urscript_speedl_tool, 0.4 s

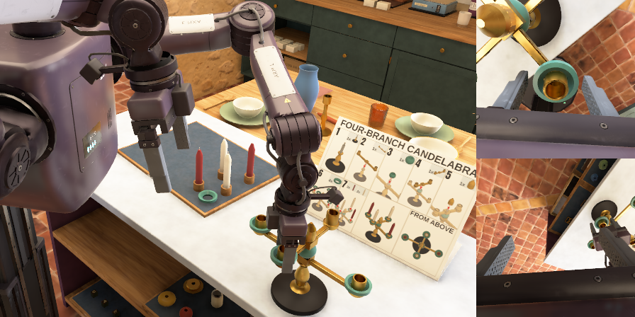R -72 371 589, 19 98 -3, 13 0 99, 110. L 137 679 739, 0 100 0, 7 0 -100, 70. Base. Camera 866, 3 52 85, 100 -6 0

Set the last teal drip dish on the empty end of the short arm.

speedl(in_tool([0.000, 0.000, 0.000, 0.00, 0.00, 0.00]), a=5) # right
rq_move(0) # right
speedl(in_tool([0.000, -0.002, -0.026, 0.00, 0.00, 0.00]), a=5) # left
rq_move(93) # left
set_base([0.000, 0.000, 0.000])
